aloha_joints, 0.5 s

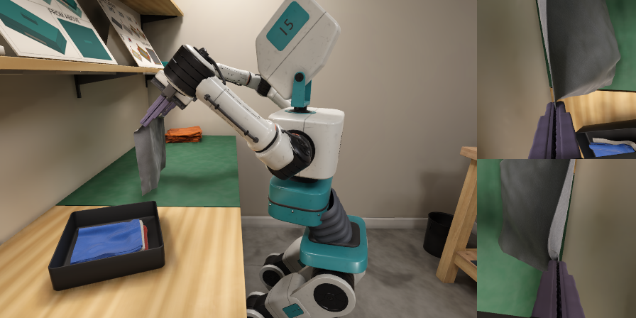R joints 121 24 -98 73 -77 62 -65, 649 -47 284, 57 37 -73, 67 30 68, 2. L joints 138 31 -107 101 -92 91 -3, 542 192 286, 62 27 -74, -67 -30 -68, 2. Torso joints 222. Base. Camera -77 876 443, 36 -88 -31, -92 -39 2
[2.407, 0.544, -1.861, 1.755, -1.598, 1.588, -0.059, 0.02, 2.119, 0.424, -1.709, 1.269, -1.340, 1.087, -1.140, 0.02, 0.222, 0.000, 0.000, 0.000]

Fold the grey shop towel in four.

[2.401, 0.543, -1.841, 1.843, -1.555, 1.608, 0.029, 0.00, 2.126, 0.506, -1.727, 1.416, -1.354, 1.100, -1.078, 0.00, 0.222, 0.000, 0.000, 0.000]
